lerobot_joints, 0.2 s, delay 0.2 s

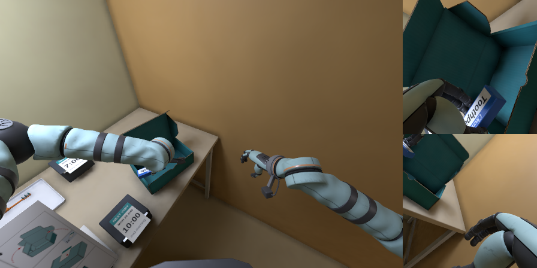R joints 20 54 -27 135 52 -79 60, 418 -181 980, 22 9 -97, 89 38 24, 43, tips 12 11 104, 18 67 106, 3 67 106. L joints 83 47 -93 114 89 -117 150, 449 172 945, -10 21 -97, -90 -44 0, 26, tips 13 -19 104, 18 -56 106, 3 -57 105. Torso joints 307. Base. Head -2 40. Camera 111 -3 1441, 72 -3 -69, -3 -100 0
{"right_j1.pos": 19.7, "right_j2.pos": 54.3, "right_j3.pos": -26.9, "right_j4.pos": 135.4, "right_j5.pos": 51.6, "right_j6.pos": -78.6, "right_j7.pos": 60.4, "right_grip.pos": 54, "right_thumb_x.pos": 12.4, "right_thumb_y.pos": 11.2, "right_thumb_z.pos": 104.3, "right_index_x.pos": 17.8, "right_index_y.pos": 67.2, "right_index_z.pos": 105.7, "right_middle_x.pos": 3.4, "right_middle_y.pos": 67.1, "right_middle_z.pos": 105.6, "left_j1.pos": 82.6, "left_j2.pos": 47.5, "left_j3.pos": -92.5, "left_j4.pos": 114.1, "left_j5.pos": 89.2, "left_j6.pos": -117.2, "left_j7.pos": 150.2, "left_grip.pos": 32, "left_thumb_x.pos": 12.8, "left_thumb_y.pos": -18.7, "left_thumb_z.pos": 104.4, "left_index_x.pos": 17.9, "left_index_y.pos": -56.4, "left_index_z.pos": 105.6, "left_middle_x.pos": 3.2, "left_middle_y.pos": -57.2, "left_middle_z.pos": 105.5, "t1.pos": 306.9, "forward.pos": 0.0, "left.pos": 0.0, "turn_left.pos": 0.0, "pan.pos": -1.9, "tilt.pos": 39.8}

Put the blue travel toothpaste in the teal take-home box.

{"right_j1.pos": 19.7, "right_j2.pos": 54.3, "right_j3.pos": -26.9, "right_j4.pos": 135.4, "right_j5.pos": 51.6, "right_j6.pos": -78.6, "right_j7.pos": 60.4, "right_grip.pos": 54, "right_thumb_x.pos": 12.8, "right_thumb_y.pos": 11.4, "right_thumb_z.pos": 104.9, "right_index_x.pos": 17.8, "right_index_y.pos": 67.7, "right_index_z.pos": 105.7, "right_middle_x.pos": 3.3, "right_middle_y.pos": 67.3, "right_middle_z.pos": 105.6, "left_j1.pos": 81.8, "left_j2.pos": 32.3, "left_j3.pos": -89.4, "left_j4.pos": 93.5, "left_j5.pos": 84.1, "left_j6.pos": -111.6, "left_j7.pos": 138.4, "left_grip.pos": 13, "left_thumb_x.pos": 13.6, "left_thumb_y.pos": -30.2, "left_thumb_z.pos": 101.9, "left_index_x.pos": 17.5, "left_index_y.pos": -48.5, "left_index_z.pos": 103.5, "left_middle_x.pos": 3.3, "left_middle_y.pos": -53.3, "left_middle_z.pos": 104.3, "t1.pos": 306.9, "forward.pos": 0.0, "left.pos": 0.1, "turn_left.pos": 0.0, "pan.pos": -2.0, "tilt.pos": 39.9}
